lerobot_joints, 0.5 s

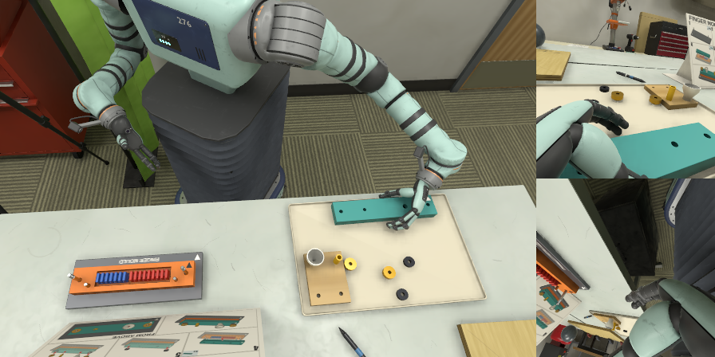R joints -9 18 -21 134 -138 75 -52, 306 -18 134, 43 87 25, -21 36 -91, 81, tips 13 -10 103, 18 89 104, 3 90 105. L joints -37 26 53 75 146 -92 -6, 86 571 28, 44 -67 -60, -84 -55 0, 68, tips 13 1 104, 17 -79 105, 3 -79 105. Torso joints 219. Base. Camera 550 440 792, -45 -21 -87, -47 88 3
{"right_j1.pos": -8.8, "right_j2.pos": 17.8, "right_j3.pos": -20.9, "right_j4.pos": 134.1, "right_j5.pos": -137.6, "right_j6.pos": 74.9, "right_j7.pos": -52.2, "right_grip.pos": 100, "right_thumb_x.pos": 12.6, "right_thumb_y.pos": -10.3, "right_thumb_z.pos": 103.3, "right_index_x.pos": 17.8, "right_index_y.pos": 89.0, "right_index_z.pos": 104.3, "right_middle_x.pos": 3.4, "right_middle_y.pos": 89.6, "right_middle_z.pos": 105.3, "left_j1.pos": -37.3, "left_j2.pos": 26.4, "left_j3.pos": 53.3, "left_j4.pos": 75.0, "left_j5.pos": 145.6, "left_j6.pos": -91.8, "left_j7.pos": -6.3, "left_grip.pos": 84, "left_thumb_x.pos": 12.9, "left_thumb_y.pos": 1.4, "left_thumb_z.pos": 104.2, "left_index_x.pos": 17.2, "left_index_y.pos": -78.8, "left_index_z.pos": 105.5, "left_middle_x.pos": 3.3, "left_middle_y.pos": -79.4, "left_middle_z.pos": 105.0, "t1.pos": 219.4, "forward.pos": 0.0, "left.pos": 0.0, "turn_left.pos": 0.0}

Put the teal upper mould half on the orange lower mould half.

{"right_j1.pos": -8.7, "right_j2.pos": 17.8, "right_j3.pos": -20.9, "right_j4.pos": 134.1, "right_j5.pos": -137.6, "right_j6.pos": 74.9, "right_j7.pos": -52.2, "right_grip.pos": 100, "right_thumb_x.pos": 12.6, "right_thumb_y.pos": -10.3, "right_thumb_z.pos": 103.3, "right_index_x.pos": 17.8, "right_index_y.pos": 89.0, "right_index_z.pos": 104.3, "right_middle_x.pos": 3.4, "right_middle_y.pos": 89.6, "right_middle_z.pos": 105.3, "left_j1.pos": -36.5, "left_j2.pos": 27.1, "left_j3.pos": 53.1, "left_j4.pos": 74.0, "left_j5.pos": 145.2, "left_j6.pos": -91.4, "left_j7.pos": -6.4, "left_grip.pos": 82, "left_thumb_x.pos": 11.9, "left_thumb_y.pos": -0.6, "left_thumb_z.pos": 105.1, "left_index_x.pos": 17.3, "left_index_y.pos": -78.6, "left_index_z.pos": 105.5, "left_middle_x.pos": 3.3, "left_middle_y.pos": -79.2, "left_middle_z.pos": 105.0, "t1.pos": 219.4, "forward.pos": 0.2, "left.pos": -0.1, "turn_left.pos": 0.0}
